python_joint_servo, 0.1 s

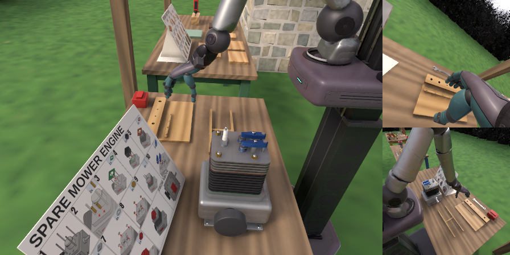R joints 6 40 9 121 39 -22 -27, 513 -5 189, 0 0 -100, 97 -26 0, 80, tips 15 -1 124, 21 94 125, 4 94 126, -12 95 122, -27 96 107. Torso joints 785. Base. Camera 444 781 628, 3 -81 -59, -100 -5 3
arm.servo_j([0.109, 0.706, 0.152, 2.112, 0.676, -0.389, -0.478])
arm.gripper.move(0.080)
arm.move_thumb(0.015, -0.001, 0.124)
arm.move_index(0.021, 0.094, 0.125)
arm.move_middle(0.004, 0.094, 0.126)
arm.move_ring(-0.012, 0.095, 0.122)
arm.move_little(-0.027, 0.096, 0.107)
torso.move(0.785)
base.move(0.000, 0.000, 0.000)

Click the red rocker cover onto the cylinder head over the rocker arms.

arm.servo_j([0.298, 0.822, 0.187, 1.953, 0.444, -0.307, -0.483])
arm.gripper.move(0.079)
arm.move_thumb(0.015, -0.001, 0.125)
arm.move_ring(-0.012, 0.094, 0.122)
